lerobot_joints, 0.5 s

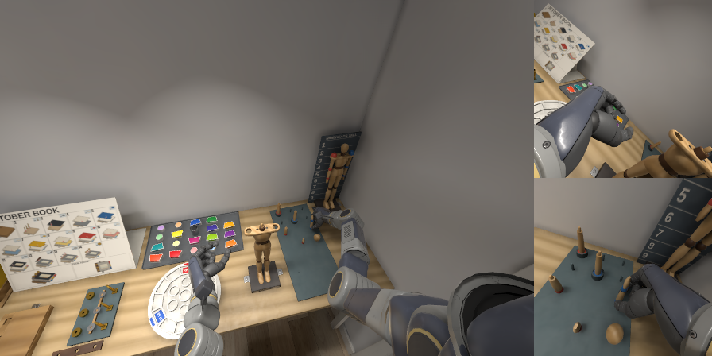R joints 16 33 25 36 28 -44 -40, 592 -334 839, 6 33 -94, 98 -18 0, 2, tips 15 35 125, 16 61 125, 6 43 74, -10 40 66, -21 39 59. L joints 10 -30 -33 111 -72 -22 138, 428 49 1078, 72 -61 -34, -65 -76 0, 17, tips 15 -24 124, 15 -69 126, 6 -43 75, -10 -40 66, -22 -39 60. Torso joints 768. Base. Camera 113 -19 1634, 71 -16 -69, -21 -98 0
{"right_j1.pos": 15.8, "right_j2.pos": 33.0, "right_j3.pos": 25.4, "right_j4.pos": 36.4, "right_j5.pos": 27.7, "right_j6.pos": -44.5, "right_j7.pos": -39.9, "right_grip.pos": 2, "right_thumb_x.pos": 15.3, "right_thumb_y.pos": 35.0, "right_thumb_z.pos": 125.0, "right_index_x.pos": 15.7, "right_index_y.pos": 60.8, "right_index_z.pos": 125.4, "right_middle_x.pos": 6.1, "right_middle_y.pos": 43.4, "right_middle_z.pos": 74.2, "right_ring_x.pos": -9.8, "right_ring_y.pos": 40.3, "right_ring_z.pos": 65.5, "right_little_x.pos": -21.5, "right_little_y.pos": 38.8, "right_little_z.pos": 59.4, "left_j1.pos": 9.6, "left_j2.pos": -29.5, "left_j3.pos": -32.8, "left_j4.pos": 111.4, "left_j5.pos": -72.4, "left_j6.pos": -22.3, "left_j7.pos": 137.9, "left_grip.pos": 17, "left_thumb_x.pos": 15.1, "left_thumb_y.pos": -24.4, "left_thumb_z.pos": 124.3, "left_index_x.pos": 15.4, "left_index_y.pos": -69.0, "left_index_z.pos": 125.7, "left_middle_x.pos": 6.4, "left_middle_y.pos": -43.4, "left_middle_z.pos": 74.7, "left_ring_x.pos": -9.7, "left_ring_y.pos": -40.5, "left_ring_z.pos": 66.3, "left_little_x.pos": -21.6, "left_little_y.pos": -39.0, "left_little_z.pos": 59.8, "t1.pos": 767.7, "forward.pos": 0.0, "left.pos": 0.0, "turn_left.pos": 0.0}

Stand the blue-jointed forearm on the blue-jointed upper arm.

{"right_j1.pos": 15.2, "right_j2.pos": 32.3, "right_j3.pos": 25.2, "right_j4.pos": 39.5, "right_j5.pos": 26.9, "right_j6.pos": -46.3, "right_j7.pos": -38.0, "right_grip.pos": 0, "right_thumb_x.pos": 16.4, "right_thumb_y.pos": 49.1, "right_thumb_z.pos": 120.4, "right_index_x.pos": 17.7, "right_index_y.pos": 48.8, "right_index_z.pos": 121.4, "right_middle_x.pos": 6.2, "right_middle_y.pos": 43.6, "right_middle_z.pos": 69.1, "right_ring_x.pos": -9.7, "right_ring_y.pos": 40.2, "right_ring_z.pos": 60.3, "right_little_x.pos": -20.0, "right_little_y.pos": 39.8, "right_little_z.pos": 54.2, "left_j1.pos": 9.6, "left_j2.pos": -29.5, "left_j3.pos": -32.8, "left_j4.pos": 111.5, "left_j5.pos": -72.5, "left_j6.pos": -22.2, "left_j7.pos": 137.9, "left_grip.pos": 18, "left_thumb_x.pos": 15.2, "left_thumb_y.pos": -24.4, "left_thumb_z.pos": 124.3, "left_index_x.pos": 15.3, "left_index_y.pos": -69.3, "left_index_z.pos": 125.7, "left_middle_x.pos": 6.4, "left_middle_y.pos": -43.4, "left_middle_z.pos": 74.8, "left_ring_x.pos": -9.8, "left_ring_y.pos": -40.5, "left_ring_z.pos": 66.4, "left_little_x.pos": -21.5, "left_little_y.pos": -39.0, "left_little_z.pos": 59.9, "t1.pos": 767.7, "forward.pos": -0.2, "left.pos": 0.0, "turn_left.pos": 0.0}
